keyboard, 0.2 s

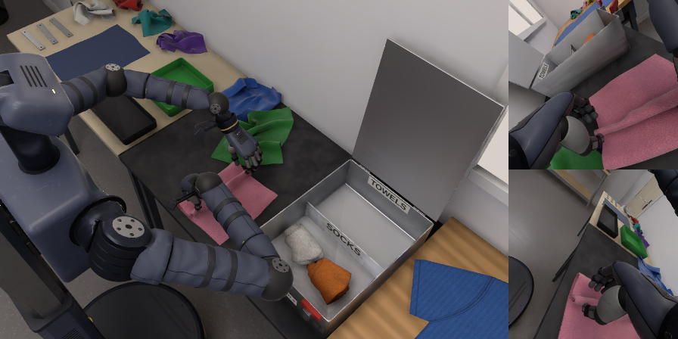R -198 1192 799, 0 100 0, -54 0 84, 30, tips 15 24 125, 21 69 125, 4 70 125, -12 70 121, -28 72 109. L -53 1192 934, 0 100 0, -75 0 66, 30, tips 15 -24 124, 21 -69 126, 4 -69 125, -13 -70 122, -28 -72 109. Base. Camera 2062, -1 79 61, 100 1 0

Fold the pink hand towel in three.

R> d1 f15 i2 q2 j1 L> d1 f15 s3 i1 e1 j2
